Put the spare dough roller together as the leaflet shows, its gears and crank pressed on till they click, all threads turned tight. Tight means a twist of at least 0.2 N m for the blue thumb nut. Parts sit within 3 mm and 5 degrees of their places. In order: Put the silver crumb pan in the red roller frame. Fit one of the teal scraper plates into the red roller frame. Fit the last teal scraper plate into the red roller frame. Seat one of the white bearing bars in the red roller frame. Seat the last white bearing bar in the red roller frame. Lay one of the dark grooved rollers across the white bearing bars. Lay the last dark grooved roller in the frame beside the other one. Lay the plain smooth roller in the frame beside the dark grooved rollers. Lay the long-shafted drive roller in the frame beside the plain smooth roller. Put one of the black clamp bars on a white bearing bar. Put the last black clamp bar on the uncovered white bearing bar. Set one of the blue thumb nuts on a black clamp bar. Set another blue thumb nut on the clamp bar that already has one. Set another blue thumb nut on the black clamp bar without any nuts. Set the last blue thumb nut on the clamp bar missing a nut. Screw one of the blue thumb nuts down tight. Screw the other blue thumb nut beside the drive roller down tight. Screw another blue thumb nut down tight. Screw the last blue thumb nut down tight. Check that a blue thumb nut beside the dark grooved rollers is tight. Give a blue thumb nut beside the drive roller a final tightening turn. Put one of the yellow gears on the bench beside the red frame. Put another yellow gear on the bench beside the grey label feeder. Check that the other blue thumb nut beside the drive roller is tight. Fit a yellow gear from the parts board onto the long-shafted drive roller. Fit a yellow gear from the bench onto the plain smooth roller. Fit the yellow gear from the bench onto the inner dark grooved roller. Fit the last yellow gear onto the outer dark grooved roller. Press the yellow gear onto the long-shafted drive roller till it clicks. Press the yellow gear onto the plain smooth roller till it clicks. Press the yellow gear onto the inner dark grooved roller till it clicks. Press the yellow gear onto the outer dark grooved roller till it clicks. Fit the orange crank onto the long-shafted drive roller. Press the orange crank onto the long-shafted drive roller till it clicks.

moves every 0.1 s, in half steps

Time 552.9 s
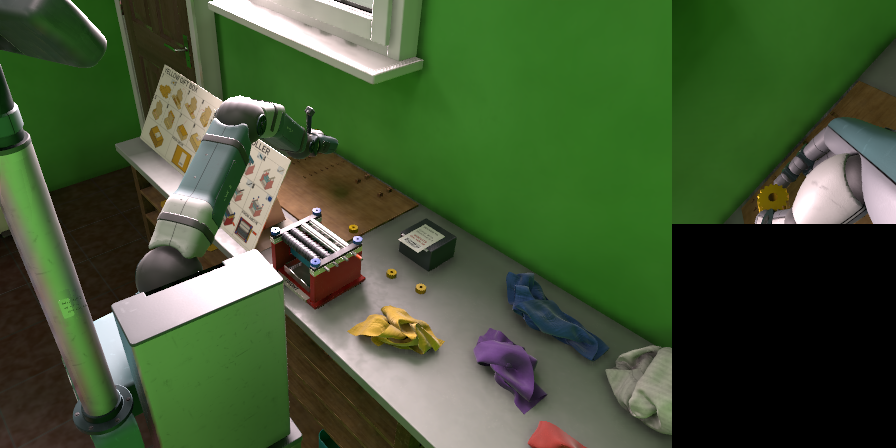C536 R493691622474518595586549514013t515527624i515565625m507545565e453621502

B426500499
B425500499
B424500498
B424500498
B425500499
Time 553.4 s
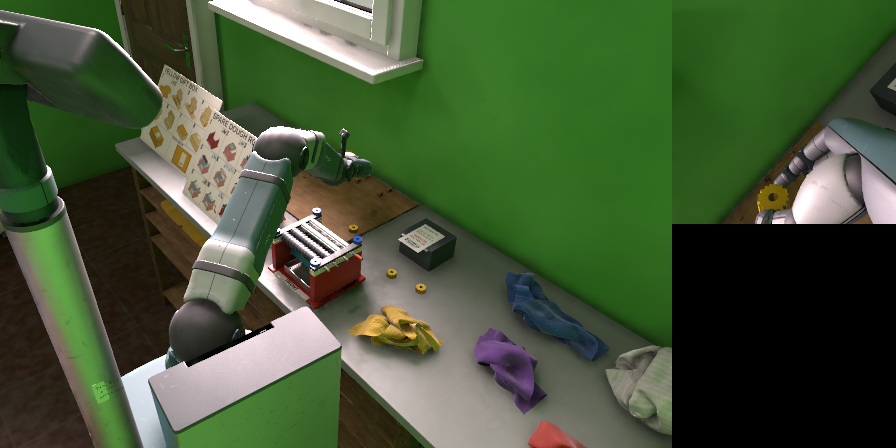C536 R513691593474518595586549514013t515527624i515565625m507545565e475621469

B427500499
B430500499
B433500499
B438500499
B442500499
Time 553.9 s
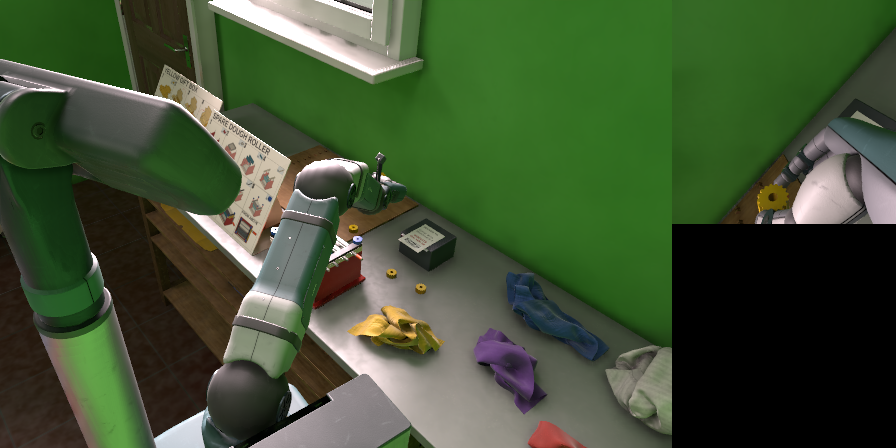C536 R535691560475518595586549514013t515527624i515565625m507545565e495621440

B448500499
B454500499
Rt501508498i501495499 B461500499
B467500499
B475500500
